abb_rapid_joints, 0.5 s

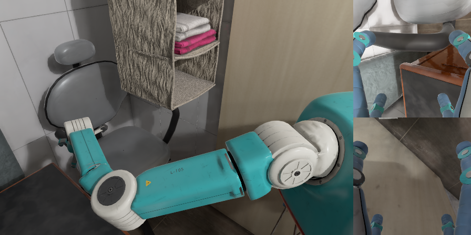R joints 9 -5 -41 88 -3 -94 0, 308 -34 628, 7 -1 -100, 73 69 4, 126, tips 0 -73 123, 72 0 123, 0 72 123, -72 0 123. L joints -6 69 16 71 65 -52 59, 394 790 860, 54 31 -78, -1 -93 -37, 113, tips 0 64 123, 63 0 123, 0 -63 123, -63 0 123. Torso joints 424. Camera -268 496 1438, 82 -7 -57, -9 -100 0
T_ROB_R: MoveAbsJ [8.8,-5.1,-41.1,88.4,-2.5,-94.2,0.4], vmax, fine, tool0;
T_ROB_R: g_MoveTo 126.1;
T_ROB_R: Set_thumb [0.0,-72.6,123.2];
T_ROB_R: Set_index [72.4,0.0,123.3];
T_ROB_R: Set_middle [0.0,72.4,123.3];
T_ROB_R: Set_ring [-72.4,0.0,123.3];
T_ROB_L: MoveAbsJ [-6.3,69.2,16.1,71.0,64.9,-51.9,58.7], vmax, fine, tool0;
T_ROB_L: g_MoveTo 113.1;
T_ROB_L: Set_thumb [0.0,63.6,123.1];
T_ROB_L: Set_index [62.9,0.0,123.2];
T_ROB_L: Set_middle [0.0,-62.9,123.2];
T_ROB_L: Set_ring [-62.9,0.0,123.2];
Set_torso [423.9];

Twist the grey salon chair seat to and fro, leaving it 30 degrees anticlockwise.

T_ROB_R: MoveAbsJ [9.2,-4.9,-41.2,91.3,-2.9,-96.3,0.4], vmax, fine, tool0;
T_ROB_R: Set_index [72.3,0.0,123.3];
T_ROB_R: Set_ring [-72.3,0.0,123.3];
T_ROB_L: MoveAbsJ [-6.5,68.4,20.1,72.6,63.9,-54.3,58.3], vmax, fine, tool0;
T_ROB_L: Set_thumb [0.0,63.7,123.1];
T_ROB_L: Set_index [63.2,0.0,123.1];
T_ROB_L: Set_middle [0.0,-63.2,123.2];
T_ROB_L: Set_ring [-63.2,0.0,123.2];
Set_torso [373.4];
